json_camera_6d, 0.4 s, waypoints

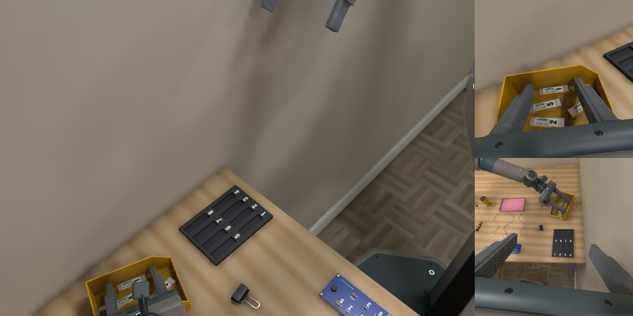R 100 -234 744, -39 90 19, -65 -42 63, 128. L -193 231 860, -33 -19 92, 91 -31 26, 71. Camera 835, 0 -65 -76
{"right": {"position": [0.100, -0.234, 0.744], "rotation": [-0.648, -0.118, -0.752, -0.654, -0.419, 0.630], "gripper": 0.128}, "left": {"position": [-0.193, 0.231, 0.860], "rotation": [-0.239, -0.930, -0.279, 0.912, -0.314, 0.264], "gripper": 0.071}}

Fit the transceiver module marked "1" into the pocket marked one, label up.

{"right": {"position": [0.100, -0.234, 0.744], "rotation": [-0.648, -0.120, -0.753, -0.654, -0.419, 0.630], "gripper": 0.128}, "left": {"position": [-0.195, 0.234, 0.867], "rotation": [-0.244, -0.929, -0.280, 0.907, -0.320, 0.273], "gripper": 0.071}}
